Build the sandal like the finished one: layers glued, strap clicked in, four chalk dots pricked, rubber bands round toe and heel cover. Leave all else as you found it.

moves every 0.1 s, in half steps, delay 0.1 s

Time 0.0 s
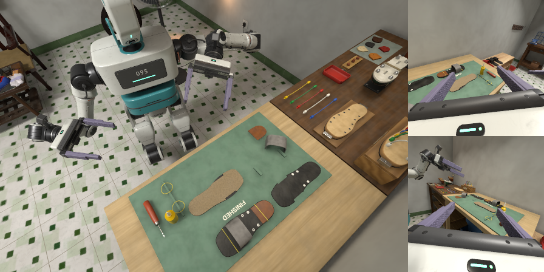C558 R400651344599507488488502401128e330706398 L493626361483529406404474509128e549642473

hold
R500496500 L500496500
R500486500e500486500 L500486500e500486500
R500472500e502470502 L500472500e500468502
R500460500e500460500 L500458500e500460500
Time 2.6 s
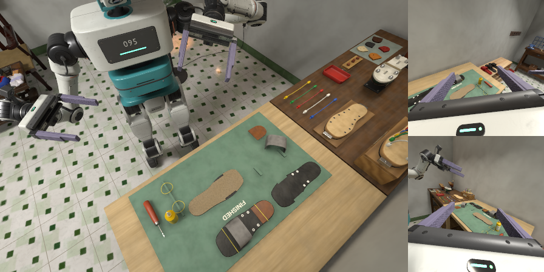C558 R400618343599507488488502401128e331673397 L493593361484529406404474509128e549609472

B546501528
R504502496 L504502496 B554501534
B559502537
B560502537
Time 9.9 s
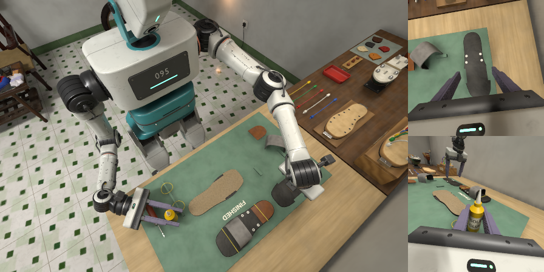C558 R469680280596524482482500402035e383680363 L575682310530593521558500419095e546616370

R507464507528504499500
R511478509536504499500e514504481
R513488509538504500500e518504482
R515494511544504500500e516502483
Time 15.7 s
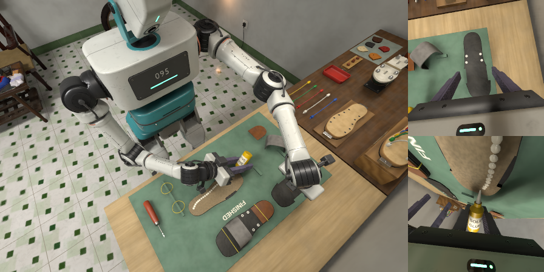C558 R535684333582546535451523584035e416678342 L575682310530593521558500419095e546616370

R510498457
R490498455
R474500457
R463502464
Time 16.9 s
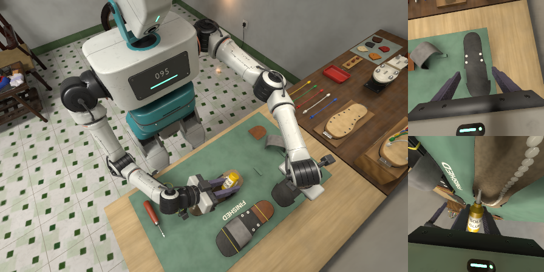C558 R518684310582545535451523584035e407677331 L575682310530593521558500419095e546616370

R456500474e474502498
R458500474e473500493
R456500474
R456500476
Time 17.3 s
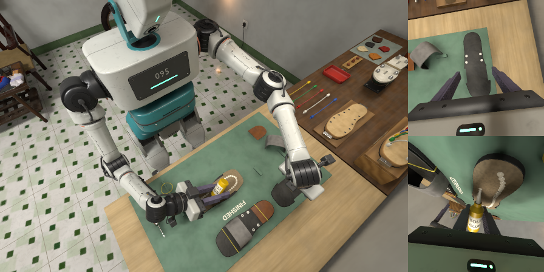C558 R509684305582545535451523584035e401677330 L575682310530593521558500419095e546616370

R458500476
R458500482
R461500490
R476500496
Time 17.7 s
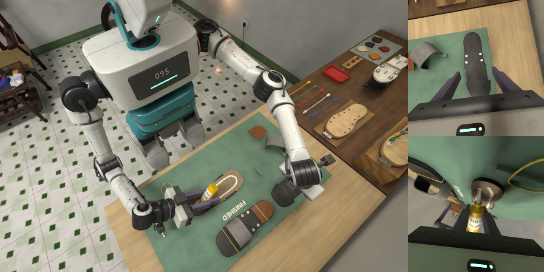C558 R499684301582545535451523584035e394676328 L575682310530593521558500419095e546616370

hold
hold
hold
R500500500 L504520504
L507538507
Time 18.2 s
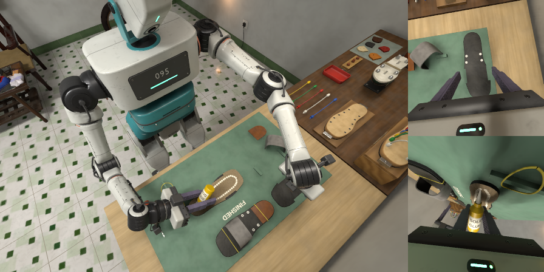C558 R496684300582545535451523584035e392676328 L575682310530593521558500419095e546616370

L511542509
L511536507
L509528507
L506522505
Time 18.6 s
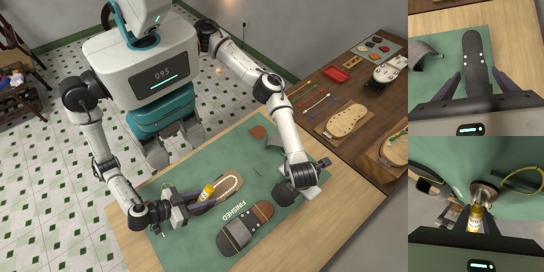C558 R496684300582545535451523584035e392676329 L577689311530593522558500419095e546620371

L504512502498502500500
hold
hold
L500502500500500500476
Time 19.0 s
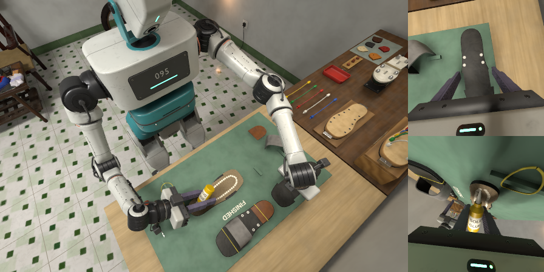C558 R496684300582545535451523584035e392676328 L578692312530593521558499418095e547621372

hold
hold
hold
L500502500500500500500
hold
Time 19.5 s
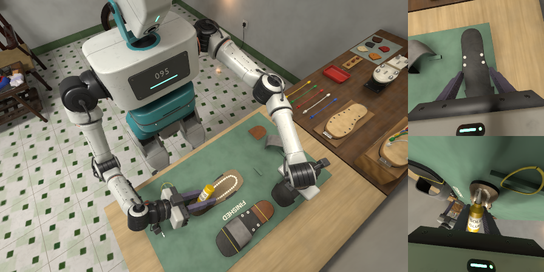C558 R496684300582545535451523584035e392676329 L578693312530593521558500418080e547621372

hold
L500502500500500500493
L500502500500500500504
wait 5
R500476498 L498474498500502500500
R496450496 L494448497500506502500
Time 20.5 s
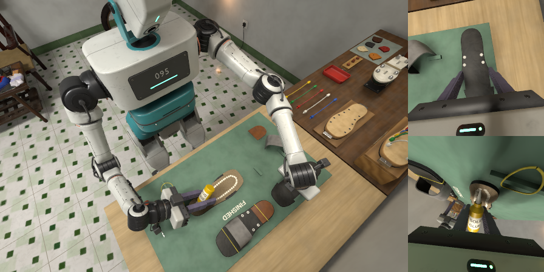C558 R496684300582545535451523584035e392676329 L578693312530593521558500418076e547621372

R485432491 L485432493503520508500
R475428484e501486472 L473432489507534515500
R466422475e501482466 L461434484506546519500
R462420472 L460442482506552521500
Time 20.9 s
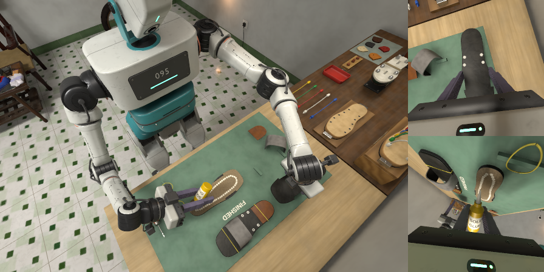C558 R493671298582546535451523584035e392674323 L575680311527594519545505411076e549615373

R468430477 L462458482506554521500
R477450484 L463470484504556520500
R487474491 L465480487502556518500
R496492498 L467484487502556518500
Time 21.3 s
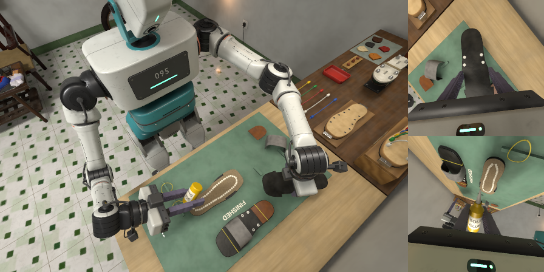C558 R486656293582546535451523584035e391669315 L566670307519597513503513401076e550610373

L465488485500556518500
L465492485498556516500
L469494487497556514500
L469496487497556514500
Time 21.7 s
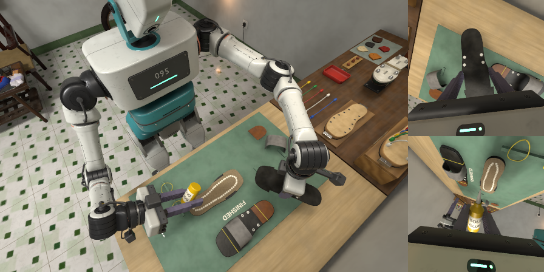C558 R486655292582546535451523584035e391669315 L558667304511599507460511409076e551609374

L467498485497558514500
L467498485495558514500
L467498487493558511500
L469500487491556511500
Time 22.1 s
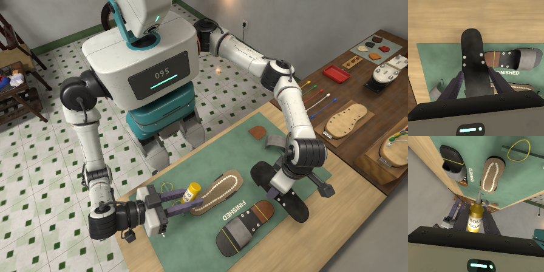C558 R486655292582546535451523584035e391669315 L552666301503600502428504431076e552609374

L469500487491556511500
L469500485489558509500
L467500485487558507500
L467500487487556507500
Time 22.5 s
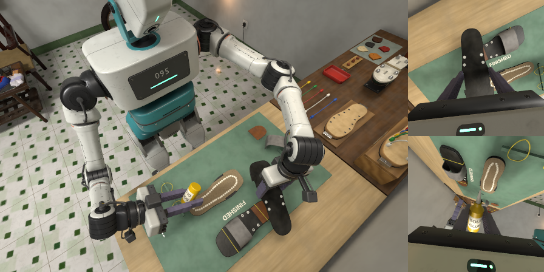C558 R486655292582546535451523584035e391669315 L544666298493600495404492473076e552611375

L465502485485556507500
L465504485485556507500
L465504485484556504500
L461504484482556504500
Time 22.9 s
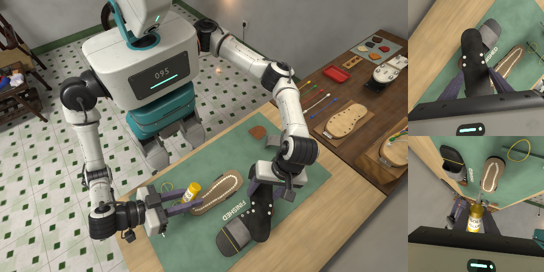C558 R486655292582546535451523584035e391669315 L537667295485598489402487517076e553613376

L461506484480556502500
L460508482480556502500
L456510482480554502500
L454514482480550500500
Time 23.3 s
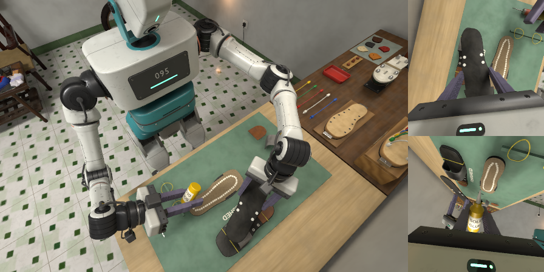C558 R486655292582546535451523584035e391669315 L530668292478596484416490553076e552616376

L460516482482540500500
L467516485488528501500
L481510492494514499500
L492502497
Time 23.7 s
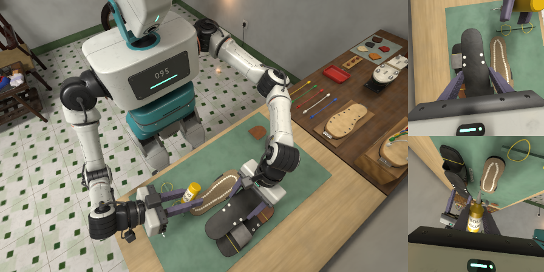C558 R486655292582546535451523584035e391669315 L519671287470593479441499581076e550619375

L500500500
L500500500500500500500
hold
hold
L486502525
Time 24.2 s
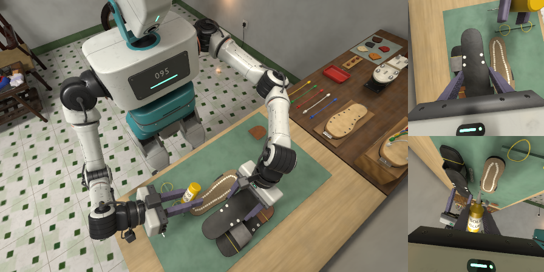C558 R486655292582546535451523584035e391669315 L518672287471593479442500582076e550619375

L469506549e525524536
L460514564
L455522568
L458540560
